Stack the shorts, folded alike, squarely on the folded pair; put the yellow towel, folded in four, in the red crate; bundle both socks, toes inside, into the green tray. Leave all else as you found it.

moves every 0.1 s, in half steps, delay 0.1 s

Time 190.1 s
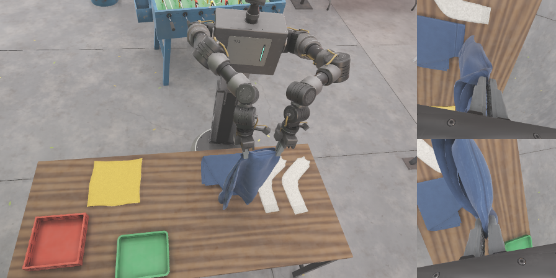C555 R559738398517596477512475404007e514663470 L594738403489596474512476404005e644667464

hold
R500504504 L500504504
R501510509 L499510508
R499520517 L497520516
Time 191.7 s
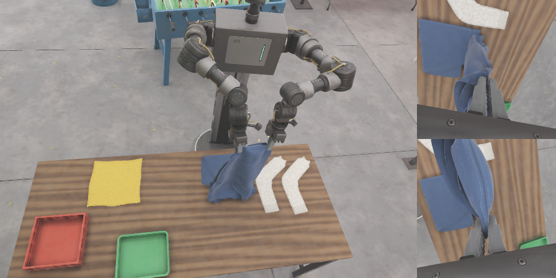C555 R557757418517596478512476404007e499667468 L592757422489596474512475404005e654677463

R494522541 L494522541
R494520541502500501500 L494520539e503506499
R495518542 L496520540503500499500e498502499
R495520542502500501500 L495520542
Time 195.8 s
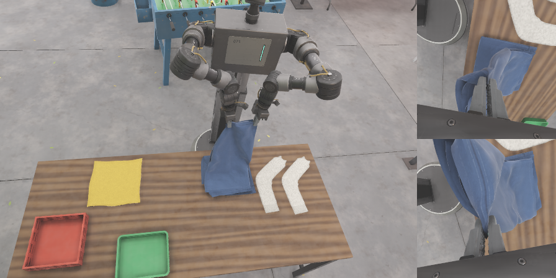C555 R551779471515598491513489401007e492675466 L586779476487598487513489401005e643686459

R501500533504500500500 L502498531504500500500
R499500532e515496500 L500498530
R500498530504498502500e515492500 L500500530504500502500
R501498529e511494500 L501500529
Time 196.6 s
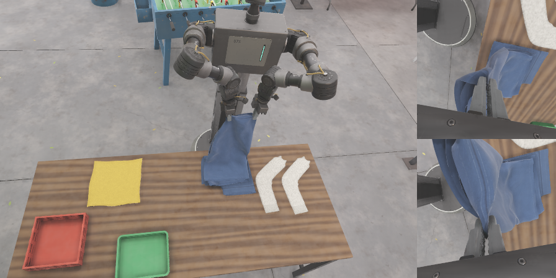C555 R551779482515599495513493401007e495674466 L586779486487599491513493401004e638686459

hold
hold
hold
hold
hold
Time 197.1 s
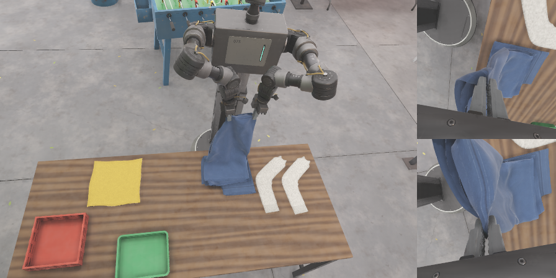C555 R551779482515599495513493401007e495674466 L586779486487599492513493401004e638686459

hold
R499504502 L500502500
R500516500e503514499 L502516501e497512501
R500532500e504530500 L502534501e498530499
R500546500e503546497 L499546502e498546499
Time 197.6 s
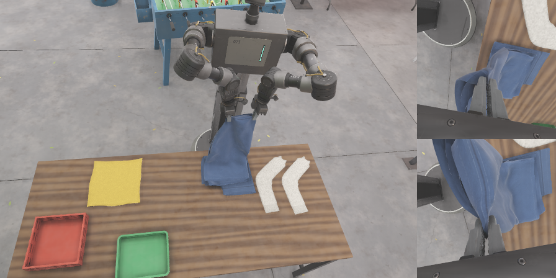C555 R551781482515599495513493401007e495675465 L586781486487599492513493401004e638688459

R500542500e501544498 L500542500e500542500
R500534500e500536500 L500536500e500536500
R499530502e499532502 L500532500e500532500
R498534504e500534500 L499534502e500534500
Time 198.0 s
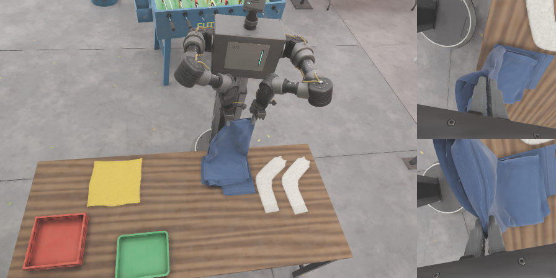C555 R551791482515599495513494401007e496684465 L586791486487599492513493401004e638696458

R499530502e502532501 L499530502e500530500
R500528500e502530501 L500528500e502530501
R500522500e500524504 L500522500e501524503
R500510500e498512504 Le502510505
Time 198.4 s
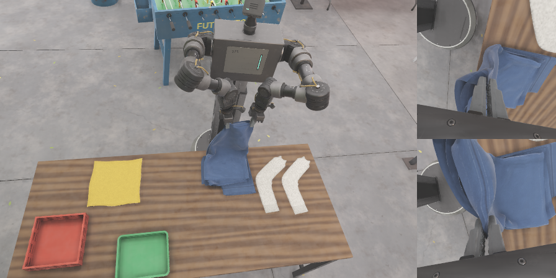C555 R551797482515599495513493401007e496691465 L586797486487599492513493401004e638703458

hold
hold
hold
L500502500
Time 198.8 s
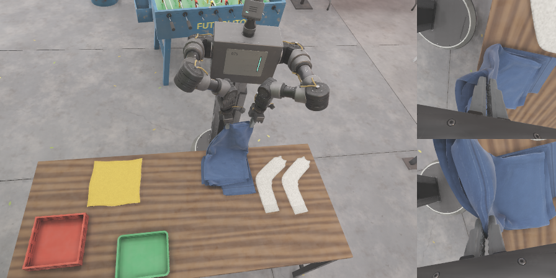C555 R551798482515599495513493401007e495692466 L586798487487599492513493401004e638704459

hold
hold
hold
hold
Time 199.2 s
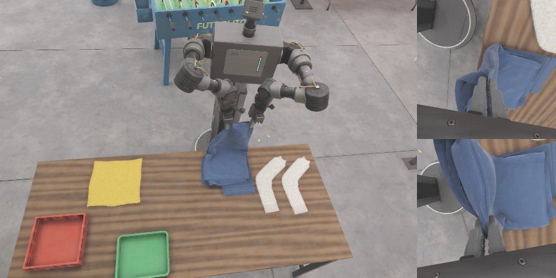C555 R551798482515599495513494401007e495692466 L586798486487599492513493401004e638704459

hold
R500500500
R501500498 L502500496
R501500492 L501500492
R501500483 L503500484
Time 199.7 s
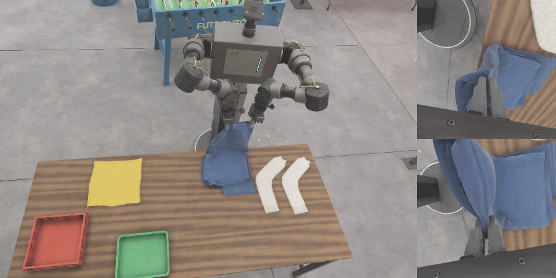C555 R551798482515599495513493401007e495693466 L586798486487599492513493401004e638705459

R503500473 L504502471502500501500
R503502462502500501500 L504502460
R505502458 L505502457502502501500
R505502458502500501500 L505502457
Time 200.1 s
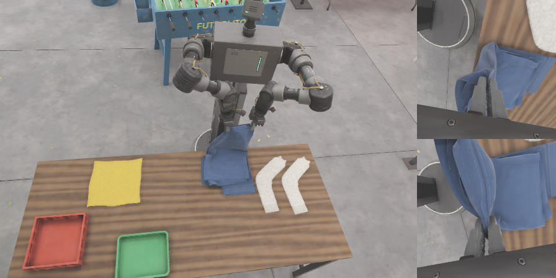C555 R551798478515599496513494401007e493693466 L586798482487599492513494401004e644706459

R505500458502500501500 L505502458502500501500
R504502460502500501500 L505502458
R502504460 L505504458502500501500
R503508458502500501500e501506498 L505508458502500501500
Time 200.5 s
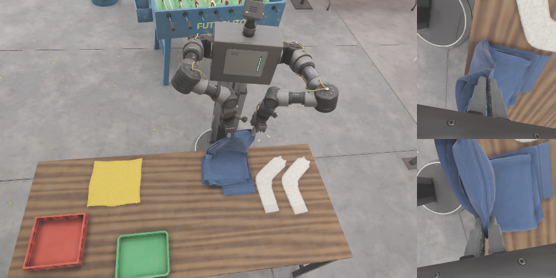C555 R553799468514599498513496401007e492695465 L587799471487599494512496401004e650707460

R504514460e503508497 L504514460502500501500
R505518463e510514496 L506518461
R505518463502500501500e507518494 L506520461502500501500
R502518464e509516495 L503520462
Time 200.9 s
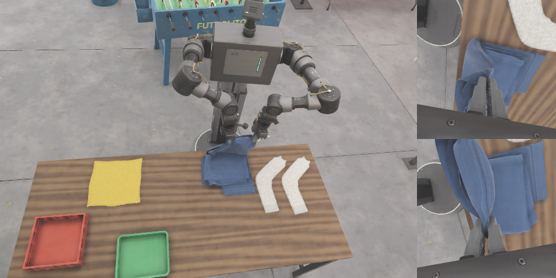C555 R553802459514599499513497401007e493697465 L588802463486599496512497401004e654710460

R502520464503500499500 L503518462
R503520462 L504518460502500501500
R503520462 L504520460
R504520465500500500500 L505522463e496506498
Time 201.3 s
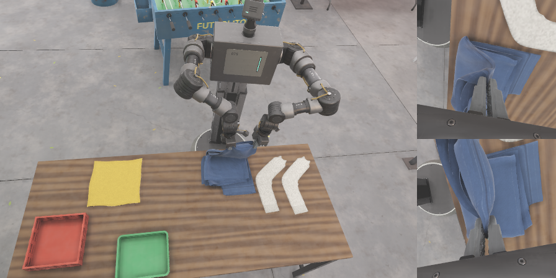C555 R554806451514599501513499401007e495701464 L589806455486599497512499401004e655713460

R504522465 L505522463500500500500e492510499
R503526467 L504524465e494512498
R503528468500500500500 L503528467e494518498
R503528468e510512498 L503528467e490518498
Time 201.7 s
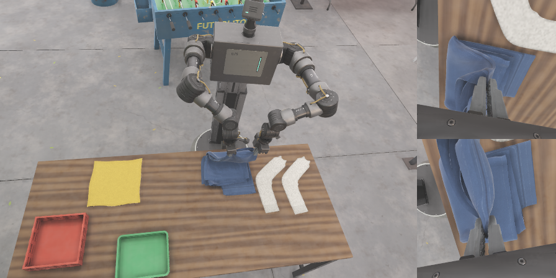C555 R555811444514599501513499401007e498706463 L590811447486599498512500401004e654716460

R503530468e519526497 L504530469e490522498
R503526468e519530497 L503526468
R505528472e514542497 L504528469
R504528469e512546498 L505528467
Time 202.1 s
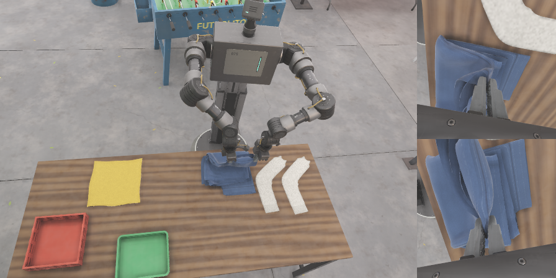C555 R556817437514599501513500401007e502711462 L591817440486599498512500401004e652720459

R503530468500500500500e516540498 L503528467
R502532470e525528498 L503532468
R503532473e524530499 L504532469
R503530473e519538502 L504530469
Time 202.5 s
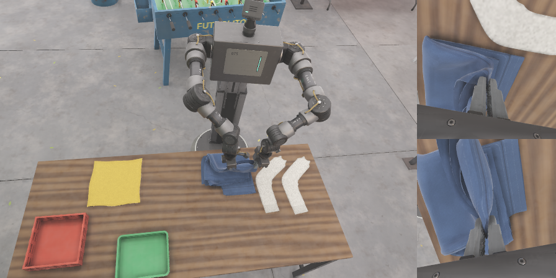C555 R557824430514599502513500401007e506720461 L591824433486599498512500401004e649725459

R504534476e518546503 L503534473
R501536477 L501536477
R500536478 L502536475
R502534479 L502534475
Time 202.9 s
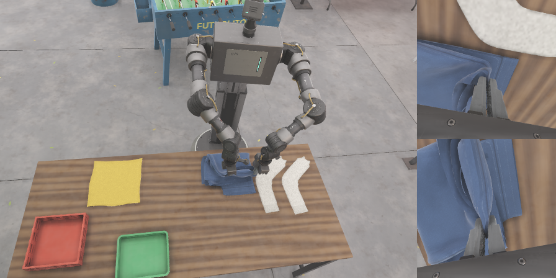C555 R557831425514599502513500401007e510728462 L592831427486599498512500401005e645730459

R503534477 L504534476
R503536477e536548513 L503536477
R502540481e539556515 L502538479
R501540483e542554520 L503538482
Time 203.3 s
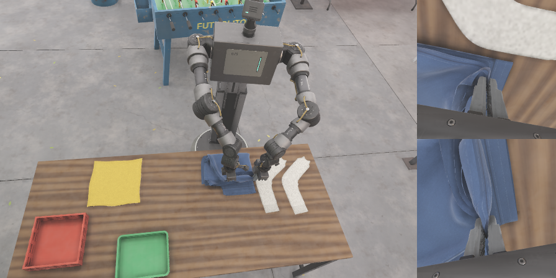C555 R558838420514599502513500401007e517737464 L593838422485599498512500401005e640736459

R501538487e545552521 L502538486
R499534491e542544520 L503534488
R500526496 L501526494
R502514496 L500512496
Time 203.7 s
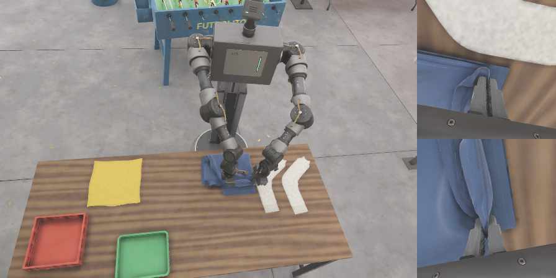C555 R558846417514599502513500401007e526748469 L593847419486599498512500401005e635742460

L501506498
hold
R498500499
hold
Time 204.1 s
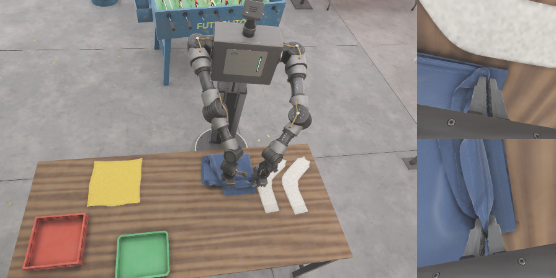C555 R558848417514599501513500401007e529750470 L593848418486599498512500401005e634744461

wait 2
R499498497496500500513 L500498496496500498516
R501496494494500499528 L501494492492500499531
R500494489492500499500 L500494489490500498500
R502494486490500498531 L501494487492500499528
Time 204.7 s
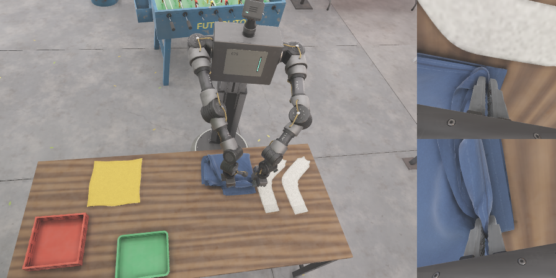C555 R558848416514599499513497401009e526749469 L593848417486599495512497401013e635743460

R502494486490500498500 L502496486492498499500
R504496486490500498500 L502496486489498500500
R503498482489500500500 L501498483487500499500
R503500477487500499500 L503498477486502498500
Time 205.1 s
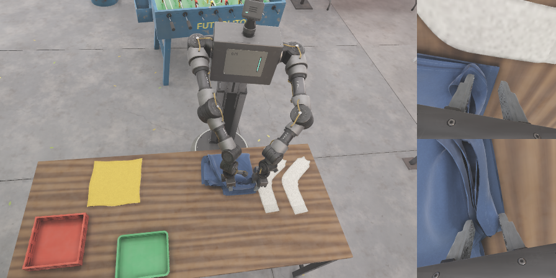C555 R558847413515598492512490401040e522747467 L594847414487599489513490401041e636742460

R504500476486500498500 L504500476486500498500
R502498475486500498500 L503500473486500498500
R503496473486500498500 L503498473486500498500
R504496471486500498500 L503496473486500498500
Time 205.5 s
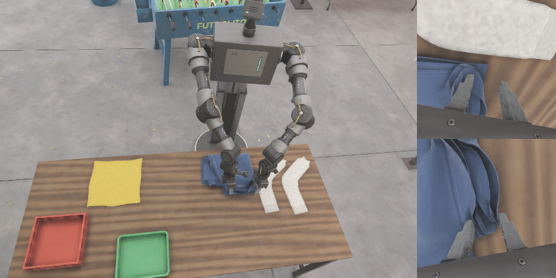C555 R559847408516597482512480403040e520747467 L594847409488597479512480403041e637743460

R504494471487500499500 L505492474487500499500
R505488474490500498500 L505488474490500498500
R502478475492500499500 L505478474492500499500
R501472477494500499500 L501472477
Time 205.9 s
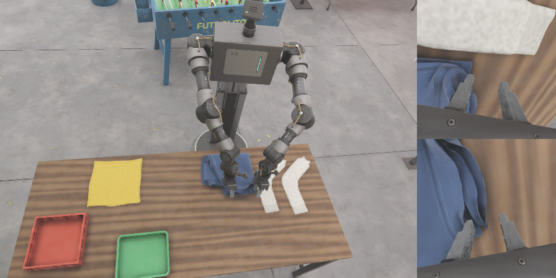C555 R560845402517595474512472405040e520747467 L595845403490595470512471405041e637742460

R502478486 L500478485
R502492496 L500492496
hold
hold
